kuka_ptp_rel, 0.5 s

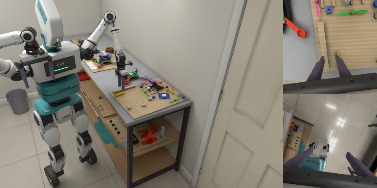R joints 155 42 -113 106 -39 102 -121, 318 -194 404, 0 0 -100, 0 -100 0, 128. L joints 3 138 -54 137 -74 28 94, 191 453 66, -1 0 -100, 99 -14 -1, 42. Torso joints 396. Base. Camera 1452 -514 1020, -61 58 -54, 67 74 3

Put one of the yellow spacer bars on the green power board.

R: PTP_REL {A1 0.01, A2 -0.01, A3 0.01, A4 -0.05, A5 0.01, A6 0.03, A7 -0.02}
L: PTP_REL {A1 -4.15, A2 -5.01, A3 11.24, A4 2.70, A5 -11.50, A6 4.83, A7 20.28}
